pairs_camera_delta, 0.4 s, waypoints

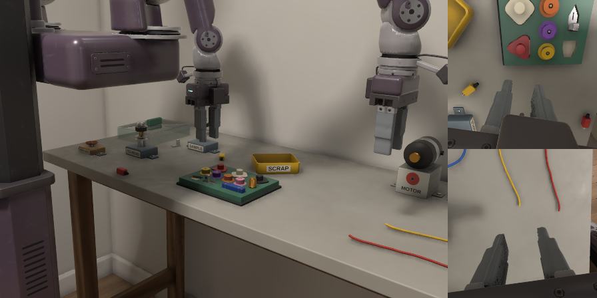R 290 -8 786, -2 96 27, -65 19 -74, 40. L -40 -37 1082, -2 97 26, -79 15 -60, 28. Base. Camera 356, 2 -96 -27

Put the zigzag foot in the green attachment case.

R: position x=+0 y=+0 z=+0 | L: position x=-58 y=-61 z=+144 rotation rx=-0.4 ry=+12.8 rz=+4.0 grip=+3 | base forward=+0 left=+0 turn_left=+0.0
